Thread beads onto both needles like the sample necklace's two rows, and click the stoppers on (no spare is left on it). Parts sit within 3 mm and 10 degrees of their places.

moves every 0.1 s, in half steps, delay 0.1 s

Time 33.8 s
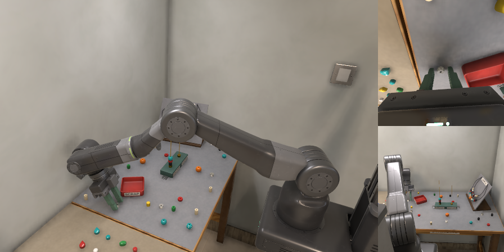C528 R441684439541591490524500597032e495585424

hold
hold
R503498502
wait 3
R503498500500500500481
hold
hold
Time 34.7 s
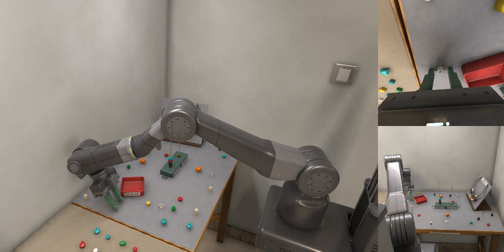C528 R441684440541591490524500597032e495585424

R502498501
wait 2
R502498501500500500497
hold
R503498500500500500497
R503498500500500500497
R503498500500500500497
R505488504500500500497
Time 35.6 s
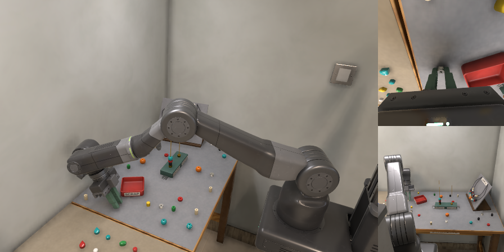C528 R441684440541591490524500597016e495585424

R510470510500500500497
R520450523500500500497
R533432535500500500497
R543424545500502500497
R550422553500504500497
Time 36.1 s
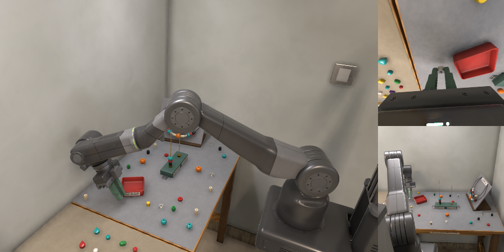C528 R445675444541591490524500597016e498576426

R552424557500504500497
R551424559500506500500
R551426559500506500500
R553428560500508500500
R554428558500508500500
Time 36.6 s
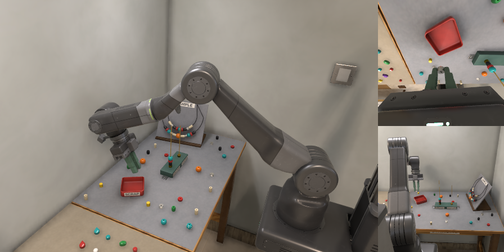C528 R458655459540591488529500596016e510558434

R554430558500508500500
R553430560501508498500
R551432561501508498500
R556434562498508499500
R557436563498508499500
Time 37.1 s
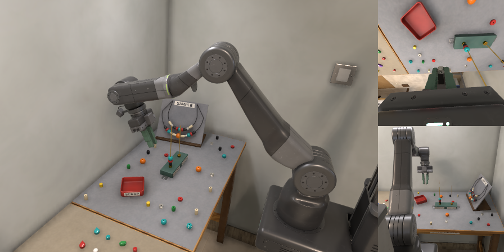C528 R471637475539591485536500593016e522546442

R556446565500506500500
R553458563
R546472552501502498497
R534488538501502498497
R522498521
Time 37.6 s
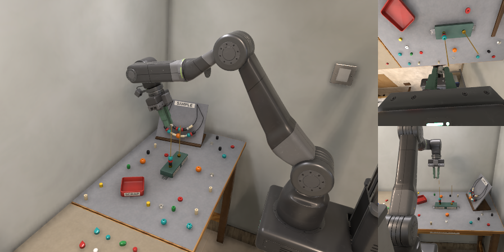C528 R485624491538591483540501592016e532539449

R511498508
R504498501
hold
hold
hold
hold
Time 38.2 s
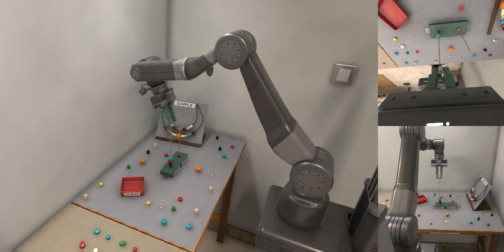C528 R488624495539591483541500591016e533539450

hold
hold
R500498497
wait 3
R502502497
R502506497
R501510498
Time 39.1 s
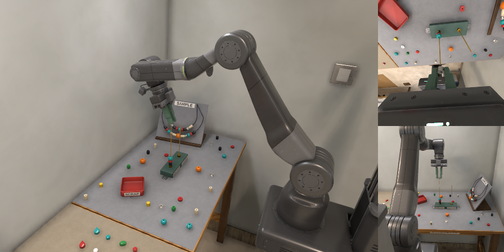C528 R487624494539591483541500591016e533539450

R500512500
R501516498
R501522498
R501536498
R501554498
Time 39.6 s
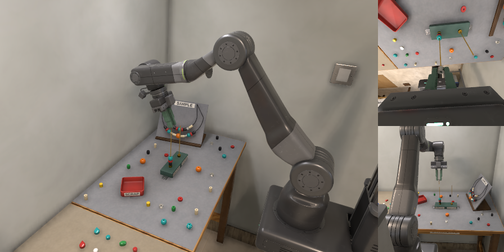C528 R487628494539591483541500591016e532540451

R501574498
R501586498
R501586498
R501578498
R501564498
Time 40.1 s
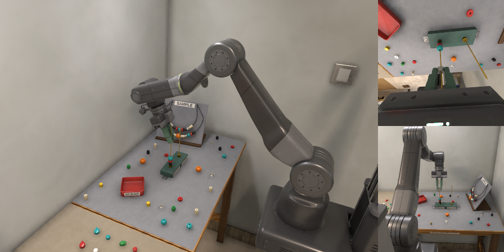C528 R487648494539591483541500591016e526547454

R501554498
R501540498
R501530498
R501518498
R501512498
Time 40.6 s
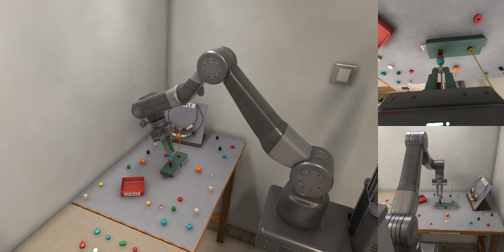C528 R487661494539591483541500591016e521553456

hold
hold
hold
R501498498499500502512
hold
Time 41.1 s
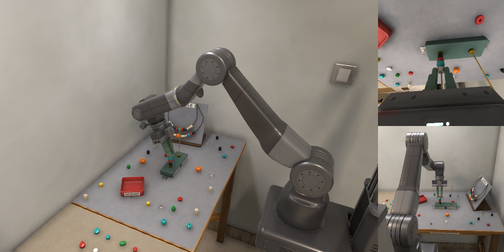C528 R487663494539591483541500591016e521554456

R501498498500500500500
hold
hold
hold
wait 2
R488484503
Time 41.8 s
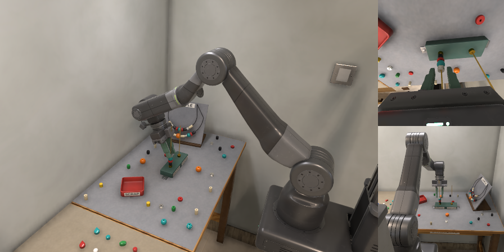C528 R487663494538591483541500591028e521554456

R473470502
R462464491
R460468473
R470478447
R483488422
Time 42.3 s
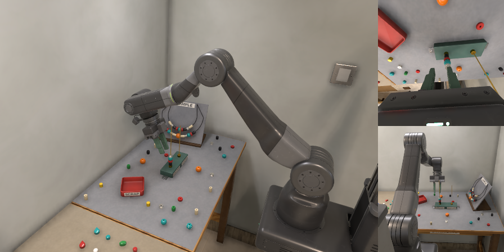C528 R479656491538591483541500591028e520554454

R503500407
R519510402
R534514403
R542516404
R552516409
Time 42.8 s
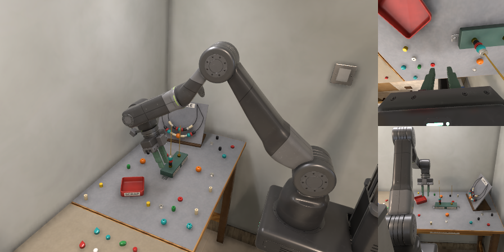C528 R483658466538591483541500591028e521547441

R558518413
R564520418
R571520423
R574522428
R575526434
